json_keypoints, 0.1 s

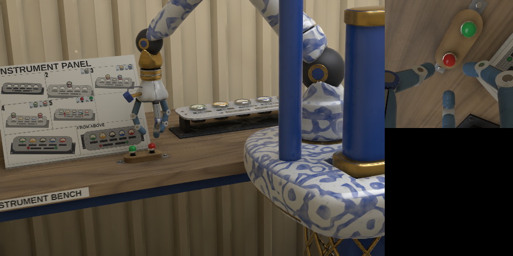R 371 355 81, 1 1 -100, 100 -1 1, 42, tips 0 -29 146, 26 14 147, -25 15 147. Base. Camera -1226 777 554, 91 -31 -28, -33 -94 -4
{"arm": {"points": [369.3, 353.8, 201.0, 339.7, 355.1, 80.6, 401.9, 354.5, 81.4], "thumb": [0.0, -28.9, 146.4], "index": [25.6, 14.2, 146.8], "middle": [-25.3, 14.5, 146.8]}, "base": [0.0, 0.0, 0.000]}

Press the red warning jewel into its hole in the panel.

{"arm": {"points": [365.9, 364.3, 197.4, 335.6, 365.0, 77.3, 397.5, 364.9, 77.6], "thumb": [0.0, -29.2, 146.4], "index": [25.2, 14.5, 146.1], "middle": [-25.4, 14.1, 146.0]}, "base": [0.1, 0.1, 0.000]}
